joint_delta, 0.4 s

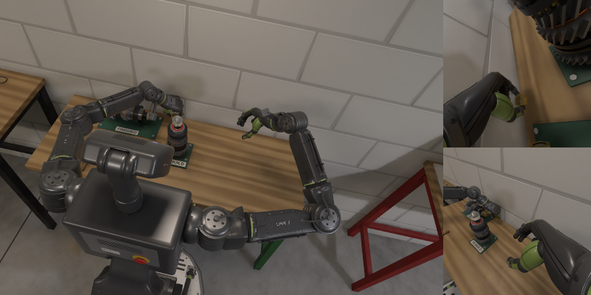R joints 85 72 -60 106 111 -69 24, 449 -242 1061, -16 49 -86, 93 36 2, 46, tips 15 17 124, 24 77 125, 6 77 126, -10 41 66, -21 39 60. L joints 76 25 -78 67 85 -51 -41, 636 76 833, 28 9 -96, -30 95 1, 13, tips 15 -26 124, 15 -65 125, 7 -43 64, -10 -41 57, -21 -41 52. Torso joints 342. Base. Camera -280 -214 1895, 60 3 -80, 20 -97 12

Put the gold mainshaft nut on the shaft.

R500500500500500500500501t500501500i500500500m500500500r500500499l500500499 L596531464646385439820487t502480494i503519494m500499500r499498499l500500499
